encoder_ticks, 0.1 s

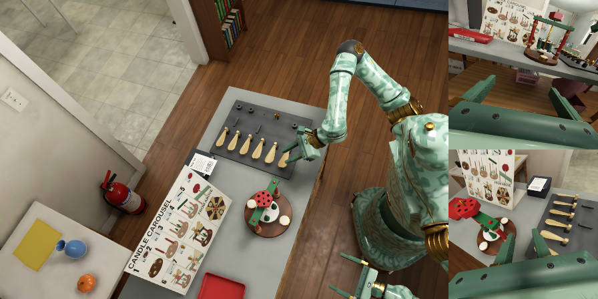R joints 154 34 -115 124 -131 76 65, 570 -108 201, 78 9 -61, 15 -99 4, 36. L joints -51 62 35 144 -50 -7 -69, 432 289 17, 87 -47 -17, -47 -88 3, 110. Torso joints 180. Base. Camera 598 398 1263, 18 -46 -87, -98 1 -20
3796,2438,740,3455,557,2911,2792,36,1463,2756,2442,3683,1484,1969,1263,110,180,0,0,2048

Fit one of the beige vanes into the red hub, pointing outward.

3801,2431,715,3502,512,3015,2860,34,1456,2755,2451,3686,1487,1968,1263,110,179,0,0,2048
